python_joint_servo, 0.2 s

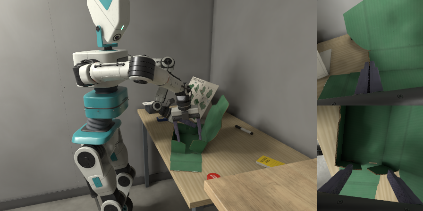R joints 99 30 -118 98 87 -58 -21, 498 -123 872, 16 7 -98, 99 -1 16, 96. L joints 89 7 -141 109 -163 87 -39, 529 109 847, 88 12 -47, 11 -99 -5, 2. Torso joints 389. Base. Camera 474 -1093 1342, -13 95 -29, 99 13 -2
right.servo_j([1.734, 0.521, -2.067, 1.718, 1.522, -1.019, -0.362])
right.gripper.move(0.096)
left.servo_j([1.560, 0.124, -2.469, 1.894, -2.844, 1.520, -0.685])
left.gripper.move(0.002)
torso.move(0.389)
base.move(0.000, 0.000, 0.000)

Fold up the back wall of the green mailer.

right.servo_j([1.716, 0.513, -2.067, 1.697, 1.544, -1.024, -0.382])
left.servo_j([1.559, 0.123, -2.470, 1.889, -2.844, 1.516, -0.686])
left.gripper.move(0.014)
